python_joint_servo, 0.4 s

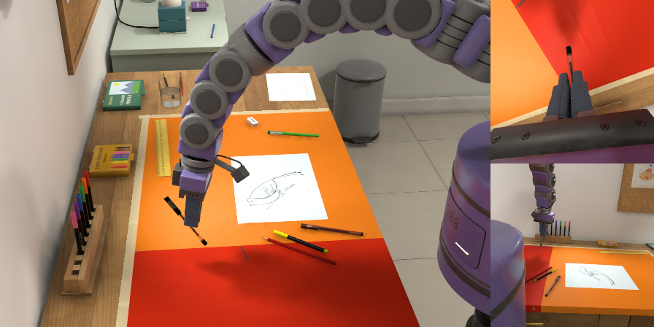R joints 13 22 5 16 2 13 -5, 648 -181 866, 14 3 -99, 30 95 7, 7. Torso joints 142. Base. Camera 719 873 1651, -14 -84 -53, -99 17 0
arm.servo_j([0.225, 0.389, 0.080, 0.288, 0.030, 0.232, -0.088])
arm.gripper.move(0.007)
torso.move(0.142)
base.move(0.000, 0.000, 0.000)

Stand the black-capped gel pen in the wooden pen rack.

arm.servo_j([0.168, 0.404, 0.067, 0.272, 0.073, 0.136, -0.122])
arm.gripper.move(0.000)
